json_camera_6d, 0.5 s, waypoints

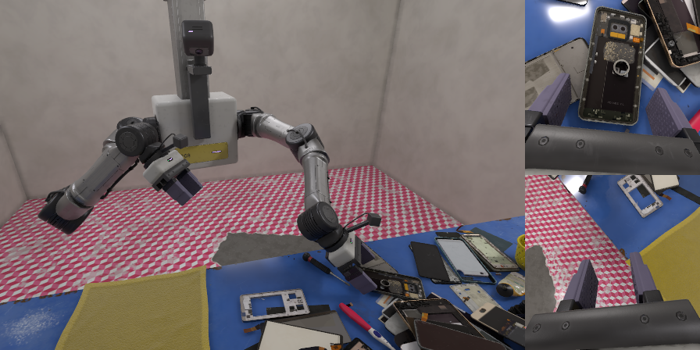R -174 43 715, 68 73 11, -28 39 -88, 42. L 251 232 721, 70 71 9, -28 39 -88, 94. Base. Camera 538, 1 -91 -41
{"right": {"position": [-0.174, 0.043, 0.715], "rotation": [0.680, -0.564, -0.468, -0.281, 0.389, -0.877], "gripper": 0.042}, "left": {"position": [0.251, 0.232, 0.721], "rotation": [0.659, -0.584, -0.473, -0.283, 0.390, -0.876], "gripper": 0.094}, "base": [0.000, 0.000, 0.000]}

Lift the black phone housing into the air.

{"right": {"position": [-0.174, 0.043, 0.715], "rotation": [0.684, -0.557, -0.471, -0.284, 0.390, -0.876], "gripper": 0.042}, "left": {"position": [0.251, 0.234, 0.722], "rotation": [0.659, -0.584, -0.474, -0.284, 0.390, -0.876], "gripper": 0.087}, "base": [0.000, 0.001, 0.000]}
